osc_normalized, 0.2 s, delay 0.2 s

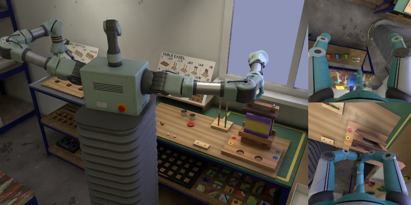R 355 -623 312, 0 0 -100, -40 -92 0, 10, tips 0 -15 132, 9 6 131, -11 8 128. L 243 458 441, 0 0 -100, 48 -88 0, 142, tips 0 82 147, 71 -41 147, -71 -41 147. Base. Camera -1136 -600 1131, 81 29 -50, 32 -95 -3

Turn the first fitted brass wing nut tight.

[-0.003, 0.008, 0.004, 0.001, 0.001, -0.647, 1.00, 0.000, 0.013, -0.005, -0.010, -0.007, -0.009, 0.006, -0.007, -0.007, 0.000, 0.000, 0.000, 0.000, 0.000, 0.000, -1.00, 0.000, 0.000, 0.000, 0.000, 0.000, 0.000, 0.000, 0.000, 0.000, 0.000, 0.000, 0.000]
